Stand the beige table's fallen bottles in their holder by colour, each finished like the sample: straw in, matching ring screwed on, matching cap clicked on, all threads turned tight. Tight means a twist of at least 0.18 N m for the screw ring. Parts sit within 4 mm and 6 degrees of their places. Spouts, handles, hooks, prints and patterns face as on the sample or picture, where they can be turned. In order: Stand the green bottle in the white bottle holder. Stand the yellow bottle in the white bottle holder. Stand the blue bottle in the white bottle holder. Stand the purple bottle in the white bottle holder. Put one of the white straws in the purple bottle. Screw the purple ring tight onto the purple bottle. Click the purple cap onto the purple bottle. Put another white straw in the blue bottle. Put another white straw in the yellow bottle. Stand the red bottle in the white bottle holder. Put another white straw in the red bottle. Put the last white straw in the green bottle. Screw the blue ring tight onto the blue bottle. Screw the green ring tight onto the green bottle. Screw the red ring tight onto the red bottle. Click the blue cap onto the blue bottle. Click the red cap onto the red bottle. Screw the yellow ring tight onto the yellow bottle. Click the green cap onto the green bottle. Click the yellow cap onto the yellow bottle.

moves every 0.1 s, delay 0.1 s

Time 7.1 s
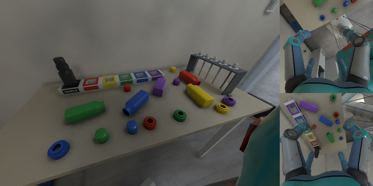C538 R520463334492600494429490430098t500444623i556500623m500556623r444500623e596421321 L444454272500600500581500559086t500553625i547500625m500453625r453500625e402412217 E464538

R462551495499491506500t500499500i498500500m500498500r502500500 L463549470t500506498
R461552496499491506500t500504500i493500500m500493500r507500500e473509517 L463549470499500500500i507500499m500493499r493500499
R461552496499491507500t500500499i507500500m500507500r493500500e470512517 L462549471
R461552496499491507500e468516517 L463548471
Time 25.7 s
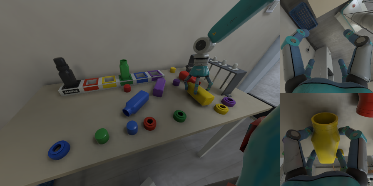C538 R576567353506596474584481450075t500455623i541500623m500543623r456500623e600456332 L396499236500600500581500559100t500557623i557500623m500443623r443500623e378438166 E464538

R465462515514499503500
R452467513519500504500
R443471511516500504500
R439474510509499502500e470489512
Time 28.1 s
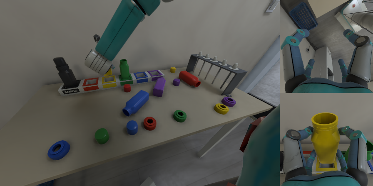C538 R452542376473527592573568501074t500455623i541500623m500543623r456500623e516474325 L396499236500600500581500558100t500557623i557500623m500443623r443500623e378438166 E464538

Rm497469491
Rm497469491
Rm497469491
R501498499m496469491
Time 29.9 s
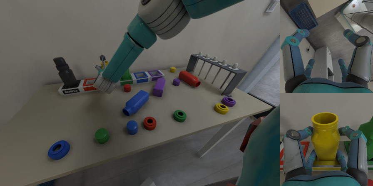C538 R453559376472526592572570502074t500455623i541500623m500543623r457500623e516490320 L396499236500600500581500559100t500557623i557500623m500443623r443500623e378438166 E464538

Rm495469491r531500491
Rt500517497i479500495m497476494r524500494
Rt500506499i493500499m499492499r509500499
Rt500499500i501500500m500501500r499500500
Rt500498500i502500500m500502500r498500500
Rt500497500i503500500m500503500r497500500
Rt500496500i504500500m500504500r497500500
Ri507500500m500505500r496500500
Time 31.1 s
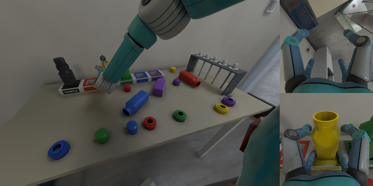C538 R453560376472527592572570502088t500449623i550500623m500550623r450500623e516490320 L396499236500600500581500559100t500557623i557500623m500443623r443500623e378438166 E464538

R507478481487501496500e506458518
R509473474482500494500r499500500e509449519
R517475468481499488500e514448517
R525482465481497481500t500498500i501500500m500502500r498500500e513454512
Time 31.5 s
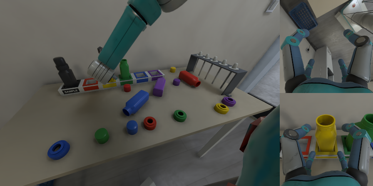C538 R457551366475548584577562487091t500448623i553500623m500552623r448500623e520468328 L396499236500600500581500558100t500557623i557500623m500443623r443500623e378438166 E464538

R532491463482495475500
R536495463483493472500
R539499462483490471500
R541501462482488471500e507477501
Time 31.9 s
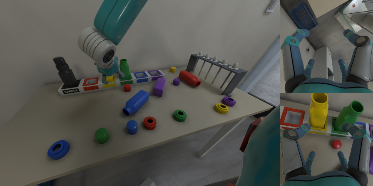C538 R471548350491575566595526484094t500446623i553500623m500554623r447500623e525454331 L396499236500600500581500559100t500557623i557500623m500443623r443500623e378438166 E464538

R541503463481488472500e505482500
R540505464481488474500
R535512468482488477500
R529517474485490482500
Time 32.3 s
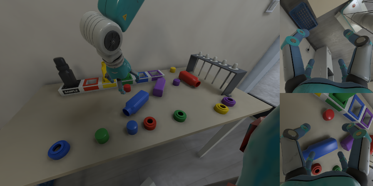C538 R487550335511588546599489499094t500446623i553500623m500554623r446500623e527449331 L396499236500600500581500559100t500557623i557500623m500443623r443500623e378438166 E464538

R519518483490494489500
R509516492495497495500
R502509497498499498500
hold
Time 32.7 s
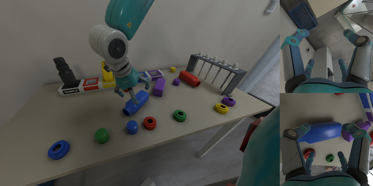C538 R496558327523591534595471513094t500446623i553500623m500554623r446500623e527454332 L396499236500600500581500558100t500557623i557500623m500443623r443500623e378438166 E464538

hold
hold
R500508500
R499518500501501500500
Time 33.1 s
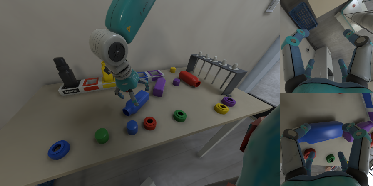C538 R496558327523591533595471513094t500446623i553500623m500554623r446500623e526454332 L396499236500600500581500558100t500557623i557500623m500443623r443500623e378438166 E464538

R499524499
R499525499500501501500t500506500i495500500m500495500r504500500
R500522500r505500500
R501518500i495500500m500495500r505500500
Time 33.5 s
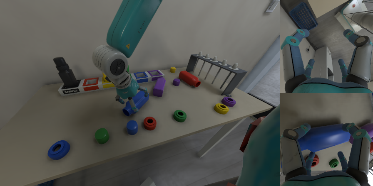C538 R496568327523591533595471512093t500447623i553500623m500553623r447500623e524462331 L396499236500600500581500559100t500557623i557500623m500443623r443500623e378438166 E464538

R500510500i497500500m500496500r504500500
hold
Rt500497500i498500500r502500500
Rt500503501i490500500m500490500r509500500
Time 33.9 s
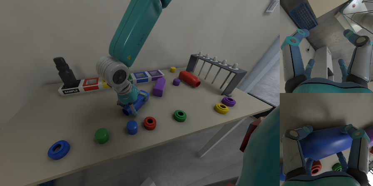C538 R495573327523591533595472512083t500451623i548500623m500548623r452500623e523467331 L396499236500600500581500559100t500557623i557500623m500443623r443500623e378438166 E464538

Rt500502500i496500500m500496500r503500500
Rt500511500i500500501m500500501r505500500
Rt500505499i490500499m500491499r509500499
Rt500513499i477500496m500477496r521500496
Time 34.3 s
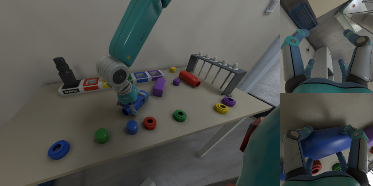C538 R495573327523591533595472512079t500454623i546500623m500546623r455500623e523467331 L396499236500600500581500559100t500557623i557500623m500443623r443500623e378438166 E464538

Rt500520496i466500490m500465490r532500491
hold
Rt500520496
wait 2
R501489499i469501491r530501491e499490500
R501478500499501501500
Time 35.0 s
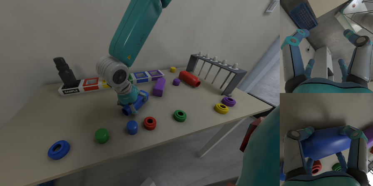C538 R496573327523591533595472512074t500455623i543500623m500543623r458500623e523467331 L396499236500600500581500558100t500557623i557500623m500443623r443500623e378438166 E464538

R502467507495505506500
R504460515489510511500
R506463521484515516500
R506471523481517518500
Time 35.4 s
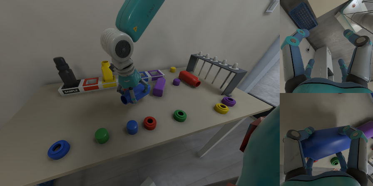C538 R496558331515597520599484504074t500455623i543500623m500543623r458500623e533455335 L396499236500600500581500558100t500557623i557500623m500443623r443500623e378438166 E464538

R506476524480518518500
R506477525480519519500i468501491r530501491
R506479525481519519500i468501491r530501491
R506481525481519519500i469501491r530501491
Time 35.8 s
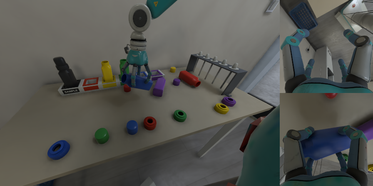C538 R497548342488599491597509476074t500455623i543500623m500543623r458500623e560452340 L396499236500600500581500559100t500557623i557500623m500443623r443500623e378438166 E464538

R506482525481519519500i469501491r530501491
R506482525481519520500i469502491r530502491
R506483525482519520500i469502491r530502492
R506483525483518520500i469502491r530502491
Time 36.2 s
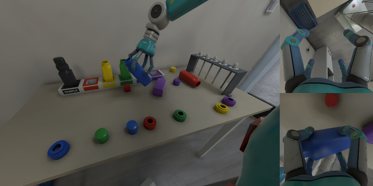C538 R499540353456585472580524445074t500455623i543500623m500543623r458500623e578459340 L396499236500600500581500559100t500557623i557500623m500443623r443500623e378438166 E464538

R505482525485518520500i469502491r530502491
R505482525487519520500i469502491r530502491
R505482524490519520500i469502491r530502491
R505483523493519519500i469502491r530502491
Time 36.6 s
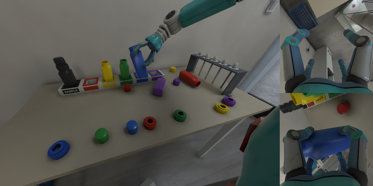C538 R500533365426562474553529420074t500455623i543500623m500543623r458500623e589468337 L396499236500600500581500559100t500557623i557500623m500443623r443500623e378438166 E464538

R503485521496519518500i469502491r530502491
R503486520498520516500i469502491r530502491
R503487519500519514500i469502491r530502491
R503488518503519512500i469502491m501469490r530502491
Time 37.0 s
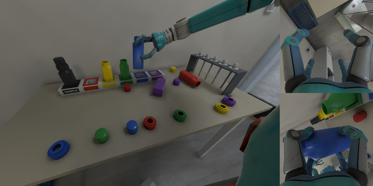C538 R501526375408540496519534408074t500455623i543500623m500543623r458500623e598474333 L396499236500600500581500559100t500557623i557500623m500443623r443500623e378438166 E464538

R502491516505520509500i469502491m501469490r530502491
R502493514506520507500i469502491m501469491r530502491
R501494512506519504500i469503491m501469491r530503491
R501495512506519502500i469503491m501469491r530503491
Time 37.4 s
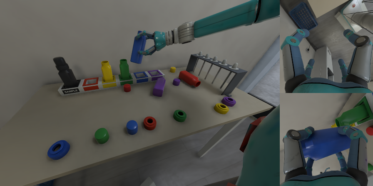C538 R502523384408527529484542411074t500455623i543500623m500543623r458500623e605482327 L396499236500600500581500559100t500557623i557500623m500443623r443500623e378438166 E464538

R500497511507519500500i469503491m501469491r530503491
R501500510506520498500i469503491m501469491r530503491
R500504507505520497500i469503491m501469491r530503491
R500507505505520495500i469503491m501469491r530503491
